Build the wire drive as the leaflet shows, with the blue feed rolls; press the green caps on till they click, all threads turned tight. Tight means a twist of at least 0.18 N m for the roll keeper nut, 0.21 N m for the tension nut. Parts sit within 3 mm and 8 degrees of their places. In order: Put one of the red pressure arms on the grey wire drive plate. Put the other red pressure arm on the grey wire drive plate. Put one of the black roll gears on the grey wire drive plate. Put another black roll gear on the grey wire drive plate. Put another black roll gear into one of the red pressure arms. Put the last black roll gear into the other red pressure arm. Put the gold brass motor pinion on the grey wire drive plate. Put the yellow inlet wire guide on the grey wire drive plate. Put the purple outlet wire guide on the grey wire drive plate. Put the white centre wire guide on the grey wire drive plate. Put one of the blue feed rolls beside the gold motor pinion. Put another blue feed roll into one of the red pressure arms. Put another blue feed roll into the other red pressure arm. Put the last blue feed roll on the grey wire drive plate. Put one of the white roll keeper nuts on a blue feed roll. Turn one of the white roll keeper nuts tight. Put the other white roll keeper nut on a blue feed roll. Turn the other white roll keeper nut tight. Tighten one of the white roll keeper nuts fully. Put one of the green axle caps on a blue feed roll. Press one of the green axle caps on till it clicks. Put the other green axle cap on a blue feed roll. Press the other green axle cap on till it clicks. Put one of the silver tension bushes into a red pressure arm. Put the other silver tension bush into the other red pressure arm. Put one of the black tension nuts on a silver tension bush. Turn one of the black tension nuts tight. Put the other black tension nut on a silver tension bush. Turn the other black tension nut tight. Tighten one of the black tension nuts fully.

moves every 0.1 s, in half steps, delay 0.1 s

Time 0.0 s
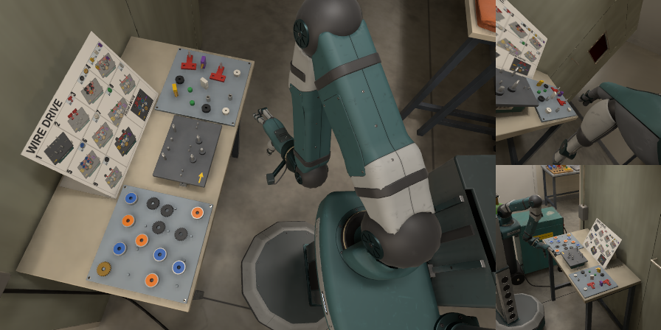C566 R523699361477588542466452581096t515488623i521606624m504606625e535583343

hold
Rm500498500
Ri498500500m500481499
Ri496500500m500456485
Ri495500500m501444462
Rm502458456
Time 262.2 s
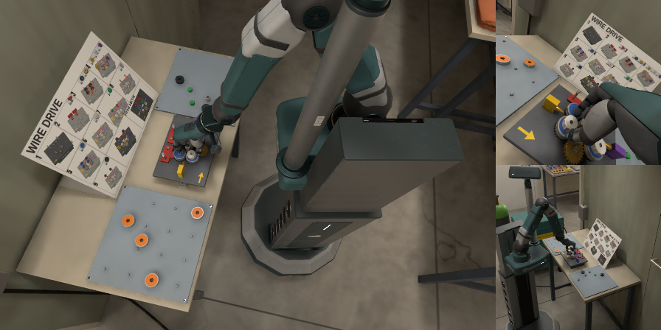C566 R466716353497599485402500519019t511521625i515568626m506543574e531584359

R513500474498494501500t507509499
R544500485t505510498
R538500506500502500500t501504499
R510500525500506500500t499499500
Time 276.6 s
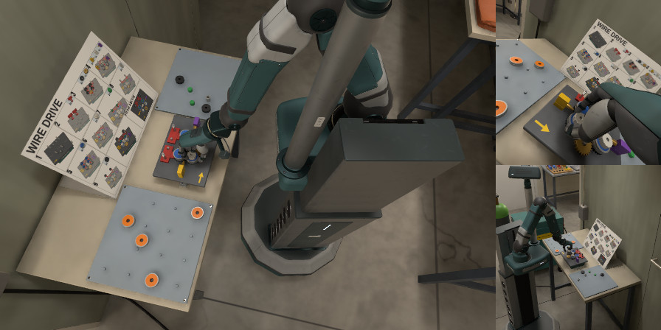C566 R470716348497599484401499516014t517529624i516572626m506544574e533582357

R517502535500508500500t499497500i499494498
R505500522
R482500509i500492498
R480500503i501493499
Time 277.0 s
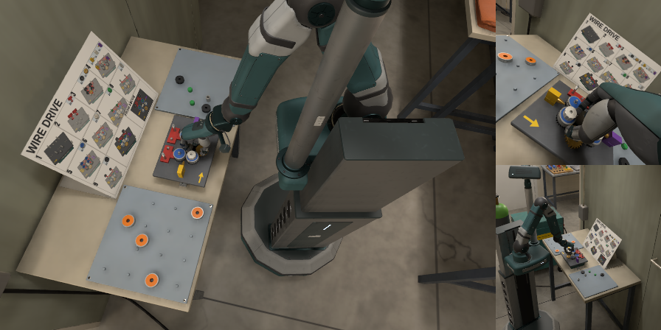C566 R471716354496599485402499521015t515526624i515569625m506544574e533582359

Ri500498500
Ri500501500
R500500500i500503500
R496500501
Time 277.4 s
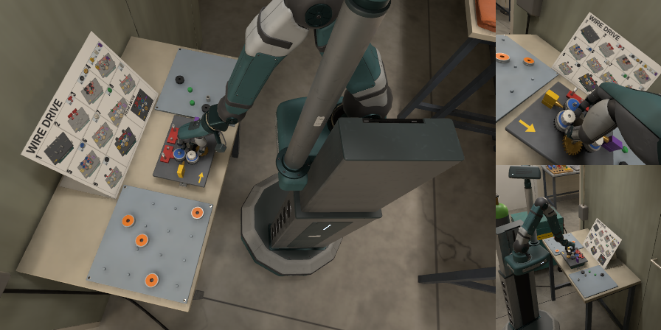C566 R469716354496599485402500521014t515526624i515566625m506543574e532583359

R484500505499502498500i500501501
R475500507
R485500491500498500500
R497500474501494502500t501504500
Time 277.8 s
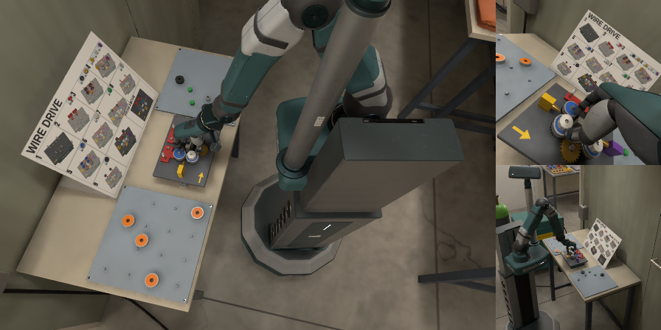C566 R466716354497599485402500522019t513521625i515568626m506544574e531584360

R492500468501492502500t504506500
R487500467500492500500t506507500
R514498473500494500500t507509500
R544500485t506511499
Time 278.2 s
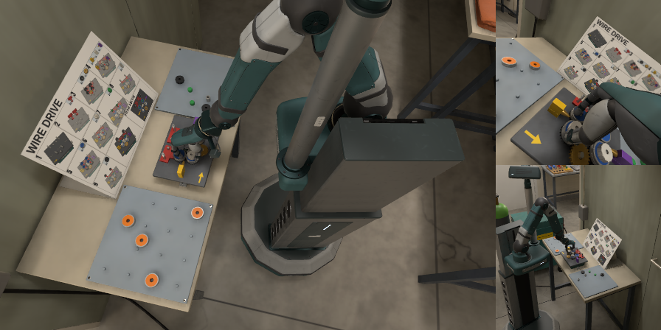C566 R465716348498599485401500516019t514521625i515568626m506544574e531584357

R535500505498502501500t502505499
R509498524500506500500t499499500
R508500532500508500500
R515500534500508500500t498497500i499495499
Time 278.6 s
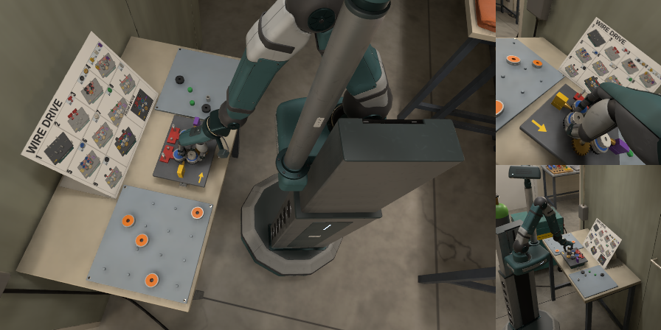C566 R470716350497599485402500517015t517528624i516572626m506544574e533583357

R488500530500508500500i499493498
R455500518i500491498
R463502496502498499500i500497499
R491500476500494500500i500500501
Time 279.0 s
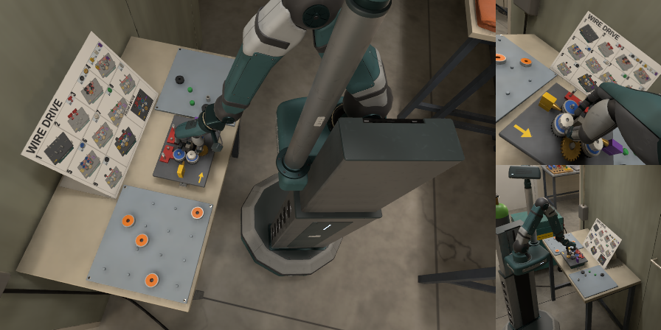C566 R466716354497599485402500521018t514522625i515566625m506544574e531583360

R492498468500492500500t503505500i500502501
R487500467500492500500t506506500
R513500474498494501500t507509500
R544500485t505510499
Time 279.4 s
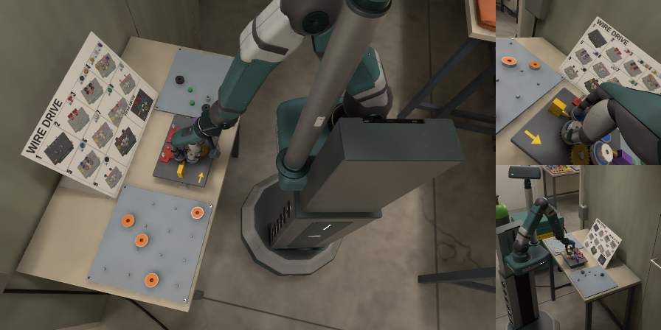C566 R465716348498599485401500516019t514521625i515568626m506544574e531584357

R538498506500502500500t501504499
R510498525500506500500t499499500
R506502533500508500500t498497500i499496499
R513502536500508500500i499494499
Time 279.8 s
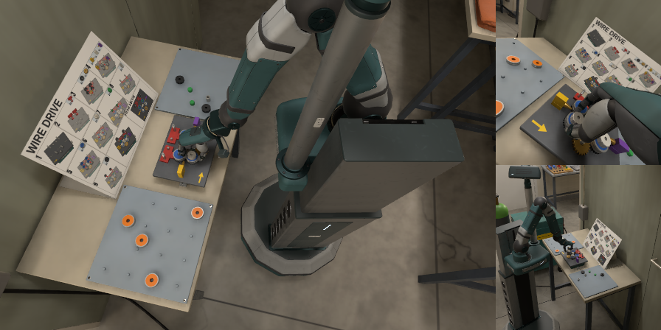C566 R470716350497599485402500518015t517528624i516573626m506544574e533582357

R488500527500506500500i499492498
R457500516i500492498
R463500496i500497499
R490500477500494500500i500501501
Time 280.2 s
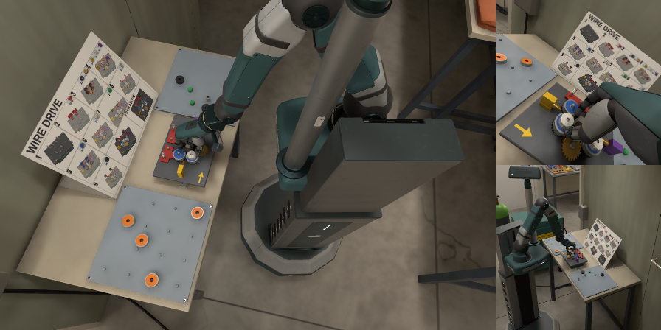C566 R466716354497599485402500521018t514522625i515566625m506543574e531583360

R492498468500492500500t503505500
R487500467500492500500t506506500
R513500474500494500500t506509499
R544500485t504510499
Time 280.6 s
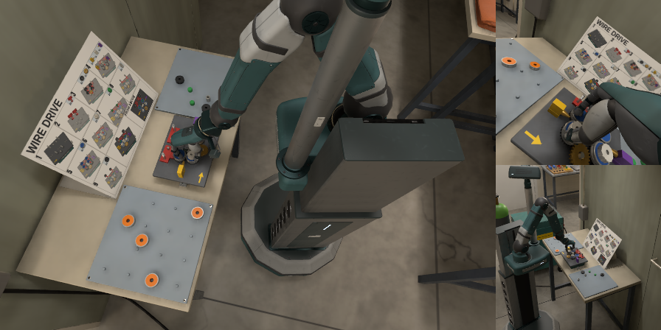C566 R465716348498599485401500516019t515521625i515568626m506544574e531584357

R538498506498502501500t501504499
R510498525501506502500t499499500
R507502535500508500500
R517500535499508498500i499495498
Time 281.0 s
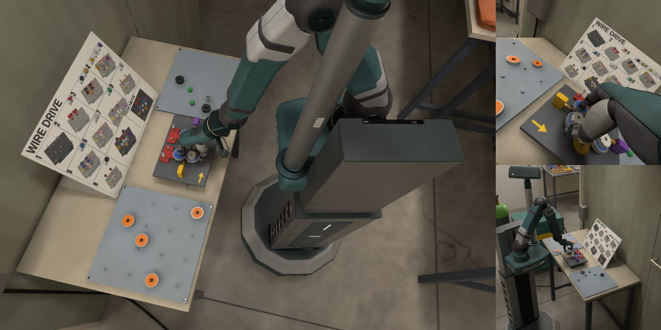C566 R470716350497599485402499518015t516528624i516572627m506544574e533583357

R503500523i500493498
R482500509500502500500t499499500i500491498
R480500503
Ri500498500
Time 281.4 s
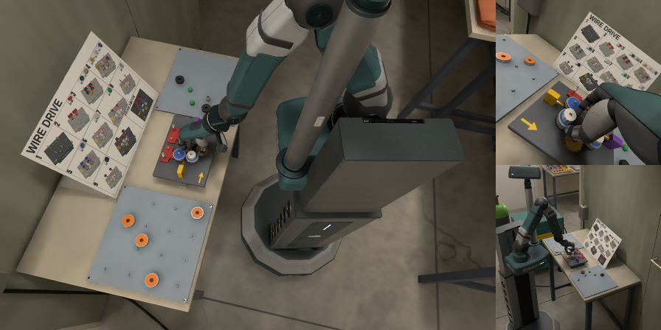C566 R470716354497599485402500521014t516526624i515568625m506544574e532583359

Ri500501500
Ri500502501
hold
R500496500
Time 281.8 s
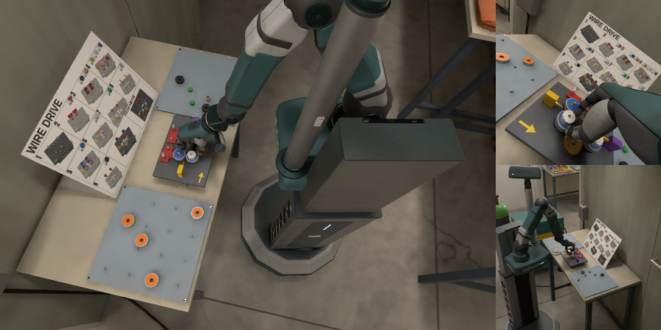C566 R469716354496599485402500521014t515526624i515567625m506544574e532583359

R500490500
R500492500
hold
hold
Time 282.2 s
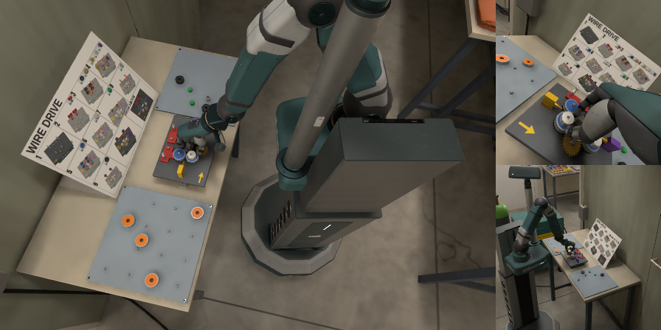C566 R469715354496599485402500521015t515526624i515568626m506544574e533582359

Rt500499500i500502500
Rt500491502i500511502m500500510
Rt500480502i501520502m499514535
Rt500469500i504527500m499537547
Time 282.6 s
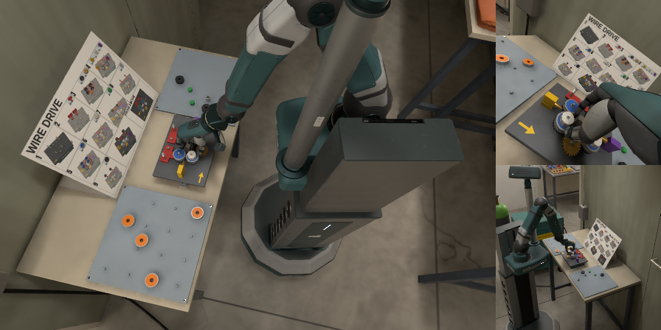C566 R468715354496599485402500521022t515521625i515575627m506543580e533582359

Rt501474498i507520499m499558538
Rt501483497i507517497m501545517
Rt500490497i505511497m502526504
Rm502514499
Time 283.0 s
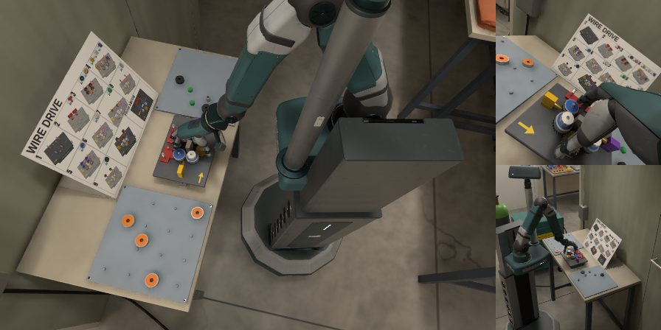C566 R469715354496599485402500521091t516492624i522601626m505597626e534582359

Ri501503499m501508500
R502496499504492499500t500516501i500489500m500488500
R500492497513480497500t500518501m500488500
R498490494519472498500t500516501i500489500m500489500
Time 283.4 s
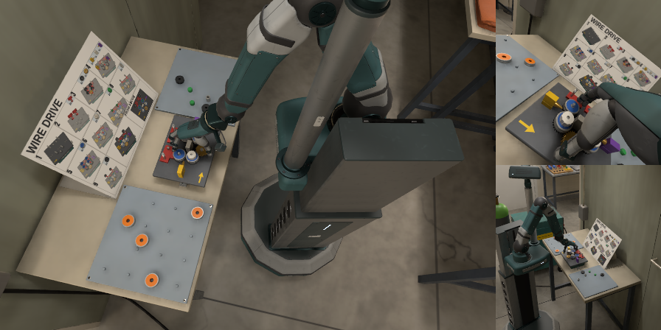C566 R469714354498599488401500517086t515496624i523597626m506597626e534582359

R499490493520470499500t500513500i500490500m500488500
R498490491520470499500t500514500i500488500m500488500
R500492490520470497500t500514500i500489500m500488500
R498494488520470497500t500511500i500489500m500488500
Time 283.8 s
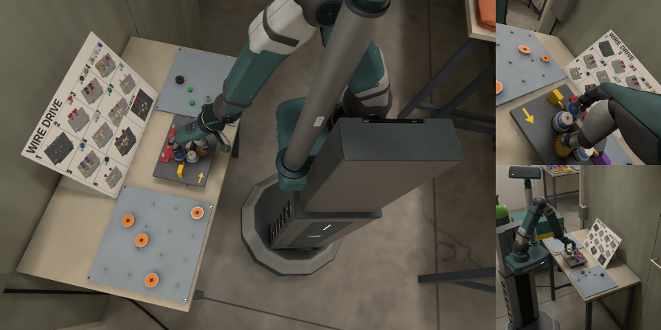C566 R468712353500600501400500497058t515512624i523585626m506585625e536581358

R498496488519468498500t500498500i500496500m500496500
R500496487520468499500t501508499i500495500m500495499
R500496487517470499500t500502500i500495500m500495500
R500496490514478499500i500494500m500495500
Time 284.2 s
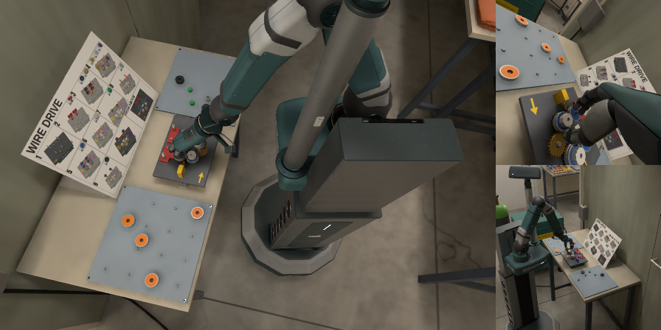C566 R468711351499598518405504470038t516522624i523575626m506575625e537580356

R501498494507488499500t500508499i500494499m500495499
Rt502523494i499488497m500489496
Rt500499500i501500500m500501500
Ri501503501m500503502
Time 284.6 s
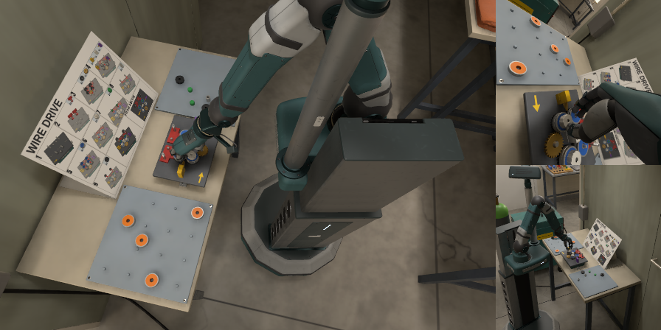C566 R468711350497597523407506463014t516536622i523565624m506565623e537580356

R500508500m500506502
R500520500
R500526500i500501500
R502522499
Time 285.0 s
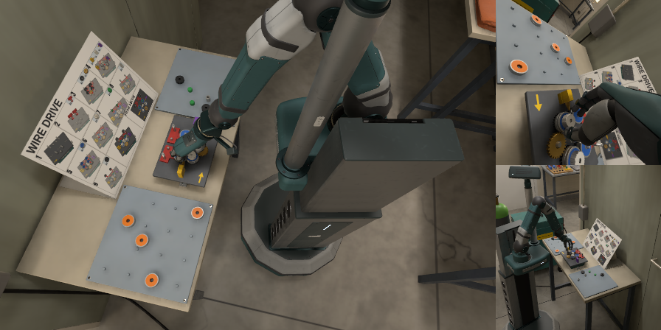C566 R468714350498597523407506463032t515523624i524570625m506571625e535581356

R502514499
hold
hold
Rt500505500i500495500m500496500
hold
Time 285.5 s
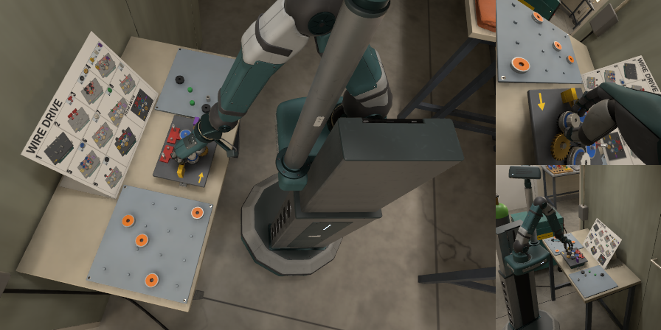C566 R468716350497597522407506463033t515523624i524571625m506571625e532583355

Ri500495500m500496500
Rt500504500i500494500m500495500
Rt500499500i500494500
Ri500494500m500495500
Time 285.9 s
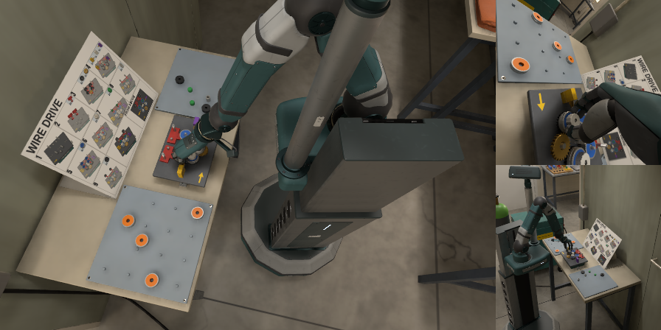C566 R468716350497597522407506463024t515527624i524566626m506567625e532583355

Ri499493499m500495500
Ri499498499m500495500
Rt500507499i499494498m500498499
Rt502520494i498489496m499493496
Rt503531489i497482494m499487493
Rt503532487i497481493m499486493
R501502502499502498500t503532487i496479492
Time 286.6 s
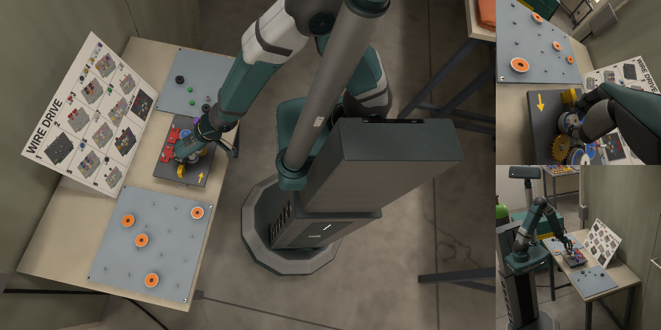C566 R468716350497597522407506463019t515528624i524563626m506561625e533583355

R502502503492512496500m500486493
R501502504485524494500
R499502506482528494500
R501500507482530494500
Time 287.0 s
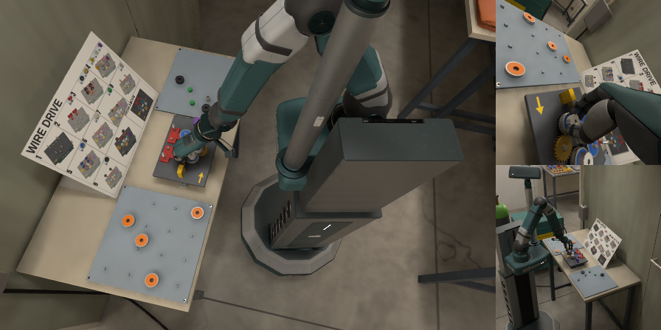C566 R468716350499598518405505469018t514529624i524562626m506561625e532583356

R501502507481532495500
R502502509482532496500t508532487m498484493
R502502509480532498500t510532487i498485494
R502502509480532498500
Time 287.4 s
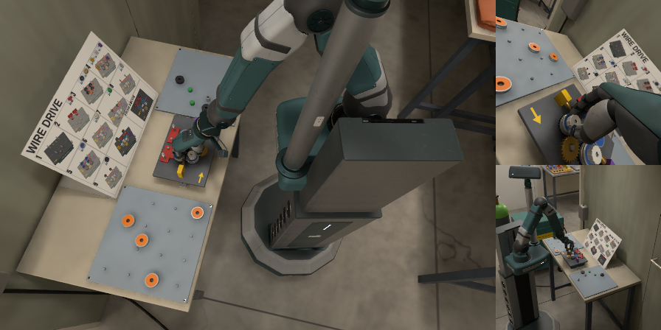C566 R468716350505600502400505494017t511529624i523559625m507562625e532583357

R503502508482532499500
R502502506481530502500
R504502505481530502500
R504502505481528502500
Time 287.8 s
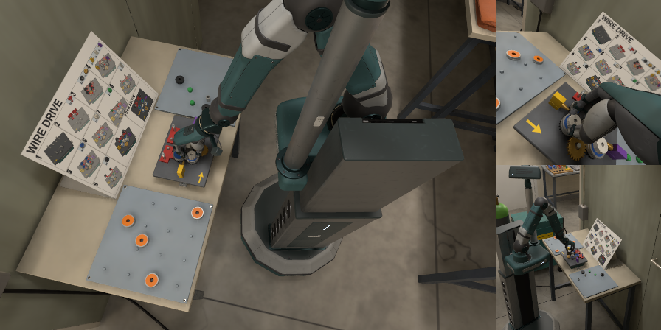C566 R468716350503599486401505516016t512529624i524559625m507562625e532583358

R504502505488518502500t511532487
hold
hold
hold
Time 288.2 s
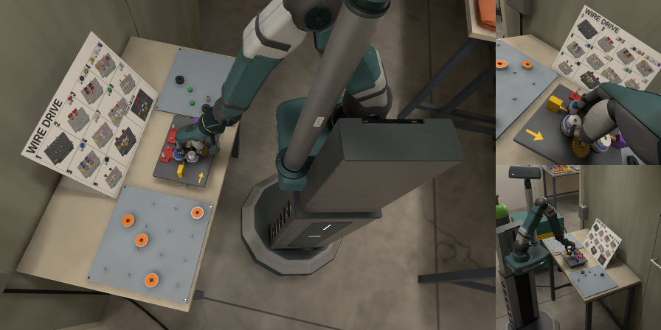C566 R468716351499598478404505528016t512529624i524559625m507562625e532583358

hold
Rt505525491i497488496m499487495
Rt500508498i499496499m500495499
Rt498499500i500501500m500501500
Rt498497500i500503500m500503500
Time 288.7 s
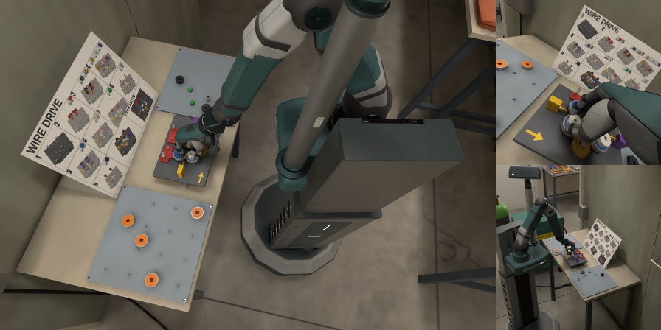C566 R468716351499597478404505528017t516528624i525559626m507562625e532583358

Rt499495499i500505499m500505500
Rt499493500i500512499m500509501
Rt500495500i500512499m499510501
Rt500499501i499508500m499511502
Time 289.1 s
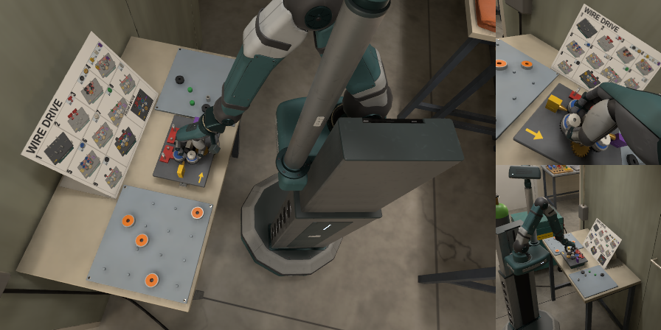C566 R468716351499597478404506529030t514522624i525568625m507568624e532583358

Ri499501500m499502500
Rm500501501
Rm500499501
hold
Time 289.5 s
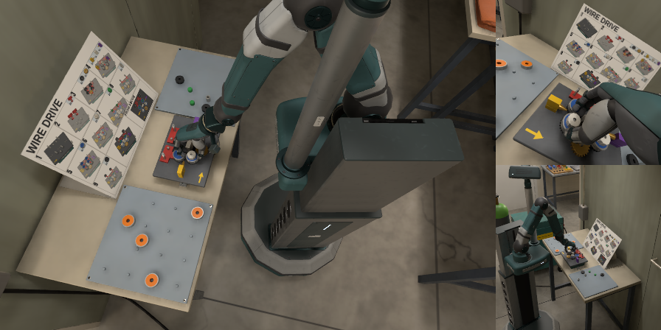C566 R468716351499597478404506529034t515522625i524572625m506572625e532583358

hold
R500502497507488499500
R499502496516476500500
R499502493518470501500
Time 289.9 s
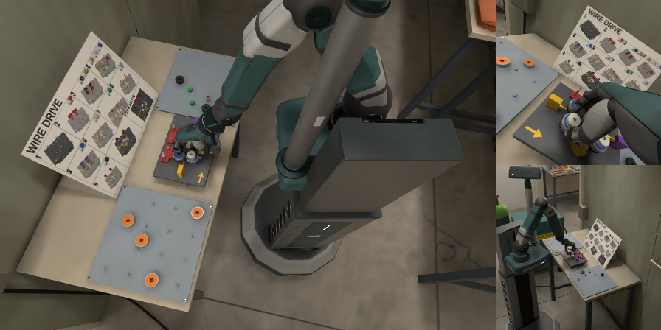C566 R468716351500598482403505523034t515523625i524571625m506571625e532583358

R499500493520470499500m501500501
R499500496520470499500
R499502496518470501500
R499502493518470501500
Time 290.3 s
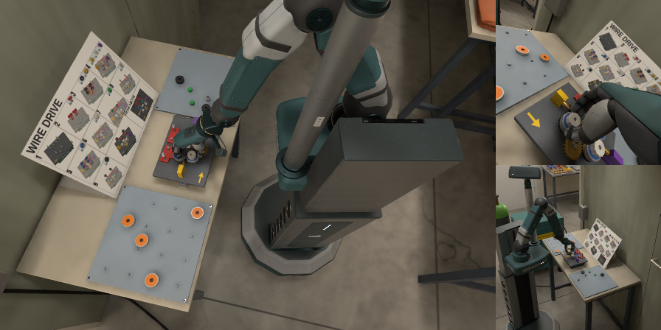C566 R468716351503600497400503500033t515523625i524571625m507570626e532583357

R501500492518470501500m500502500
R502500493518470501500m500503500
R502502496518470501500
R502502496518470501500m500502500
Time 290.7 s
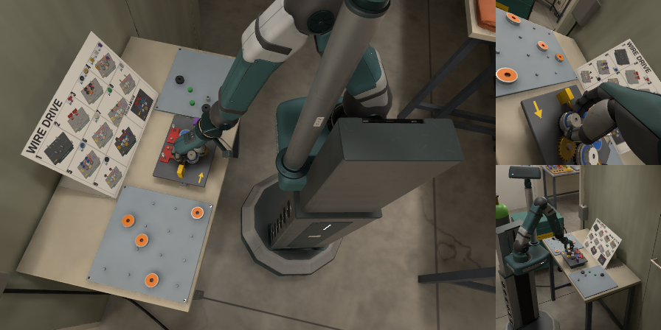C566 R468717350501599512403504478033t515523625i524571625m507571625e532583356

R501502494517474502500
R500500497511484501500
R502500499
hold
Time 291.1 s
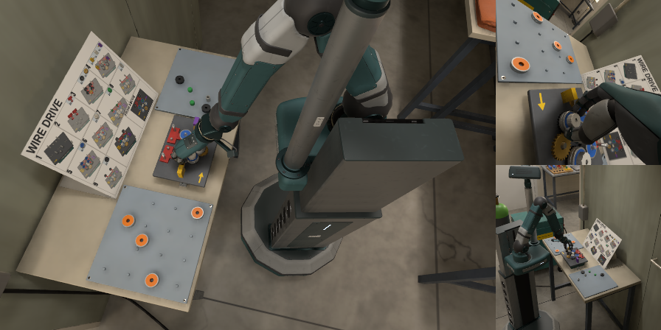C566 R468717350497597522407506463034t515523625i524571625m507571625e532583355

Rt500507499i500496500m500495500
hold
R500500500500500500500m500495500
Rt500504500i500501500
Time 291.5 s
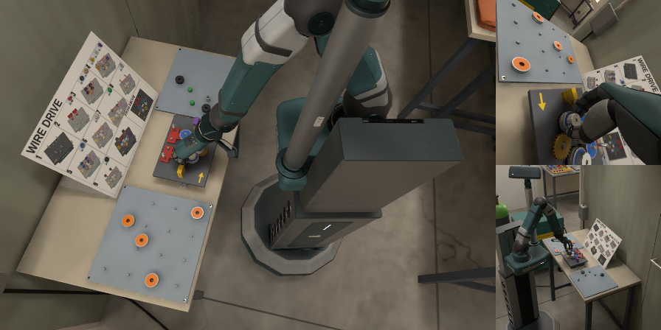C566 R468717350497597522407506463026t515527624i524568625m507568626e532583355

Rt501506499i499498500m500496499
Rt502517495i499492498m499491496
Rt503528489i498486496m499485493
Rt503530487i498486495m499483492
Rt503531487i498486496m500488495
hold
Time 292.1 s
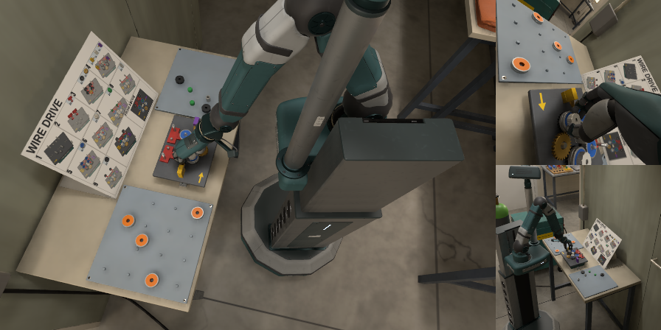C566 R468717350497597522407505463019t516531624i523566624m506564624e532583355

R498500501499502498500
R498500501492512496500
R497500502485524494500t502530487
R497500505482528494500
R497500505482530496500
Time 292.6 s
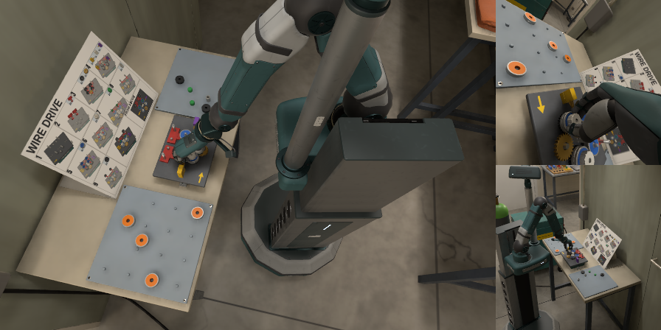C566 R468717350501599516404506472019t514531624i523565625m507564624e532583356

R498500507482532496500
R498500507482532496500
R499500508480532498500t508530487i499487496m498486495
R499500508482532499500
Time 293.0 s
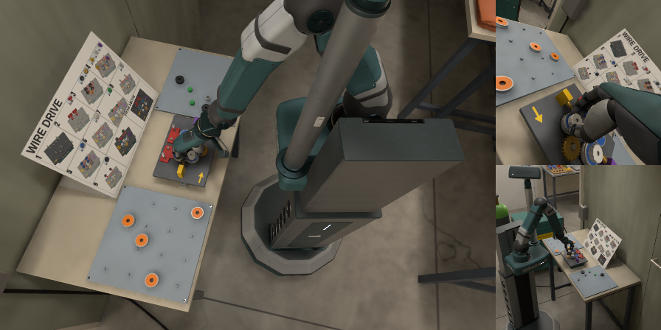C566 R468717350505600501400505494018t510531623i523564625m507565624e532583357

R499502508482532499500t510530487i499492497
R501502507481532502500
R501502507481530502500
R501502507481528502500
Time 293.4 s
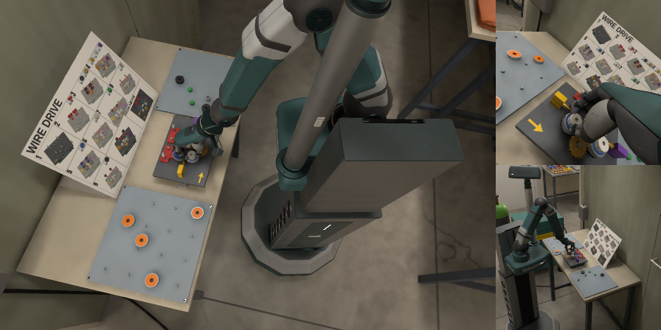C566 R468716350504599488401506514016t510532623i524561624m505565624e532583358

R501504504488518502500t512530487i498492497m500486495
hold
Rt514530487
hold
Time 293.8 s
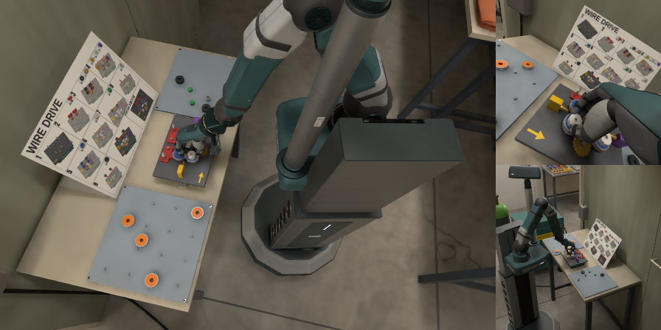C566 R468716350498597477404505528016t509532623i524561624m506564624e532583358

hold
Rt511523492i498494498m499490497
Rt504508498i499498499m500496499
Rt500499500i500501500m500501500
Rt500497500i500503500m500503500
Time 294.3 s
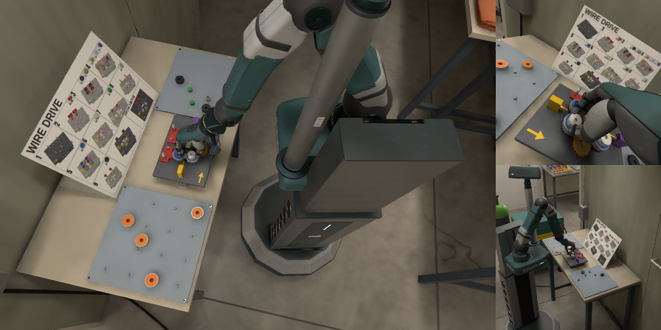C566 R468716350499597477404505528017t509531623i524562624m506564623e532583358

Rt500496500i500505500m500506501
Rt504492501i500508501m500509502
Rt505493501i500507501m500510503
Rt505496501i500503501m500512503
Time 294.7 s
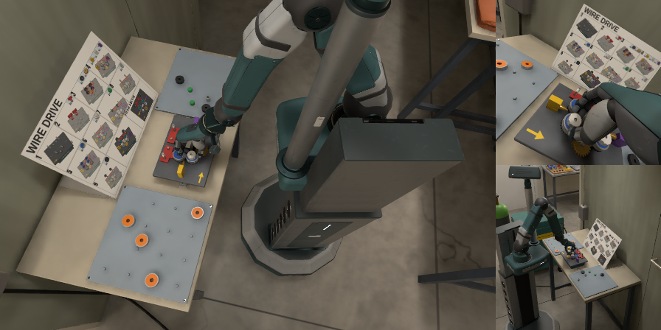C566 R468716351499597477404506529028t511524624i524569625m506567623e532583358

Rm500512503
Rt502501500m500505502
hold
hold
R499502498509486498500
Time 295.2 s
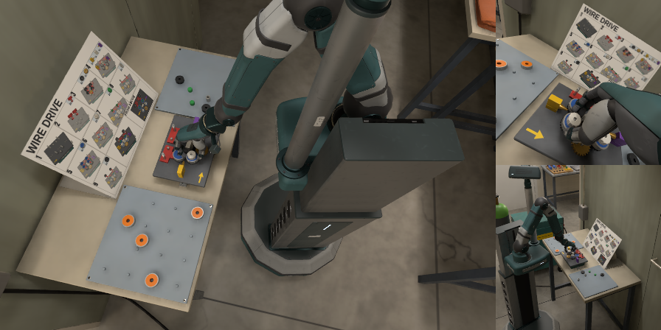C566 R468716351499597477405506529034t515523624i524570625m506572625e532583358

R499502496517474499500i500501500m500505502
R498502494518470501500
R498502494520470499500
R499502493520468499500m501505502
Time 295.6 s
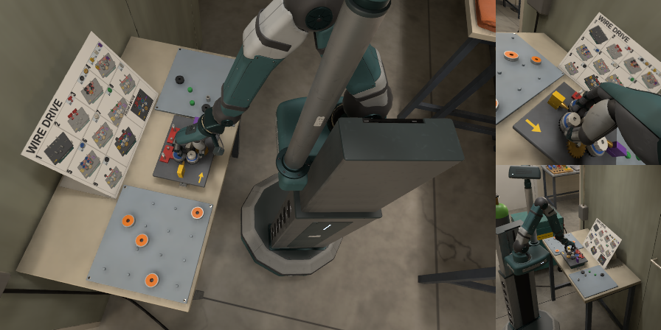C566 R468716351502599489401503513034t515523624i524571625m506572625e532583358

R498502491521468501500
R498502491520468502500
R498502491518470501500
R499504493520470499500
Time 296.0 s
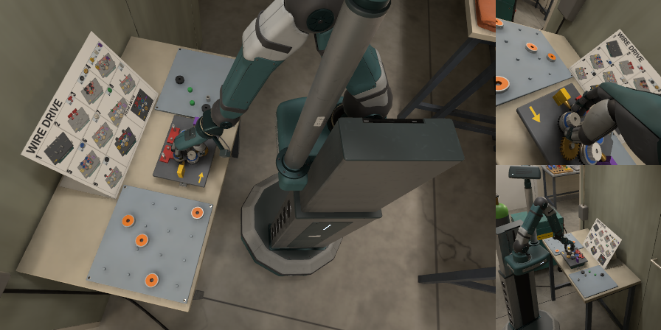C566 R468716351502600503400502493034t515523624i524571625m506573626e532583357

R499504493520468499500
R501504494520468499500
R501504494518470501500
R502504496511482501500
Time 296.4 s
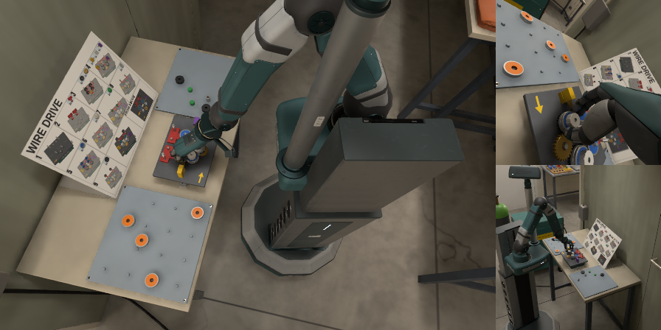C566 R468716351498598519405505468034t515523624i524571625m507573626e532583356

R502502496504492499500
Rm500503501
Rm500503500
R502504499t500505500i500496500m500495500
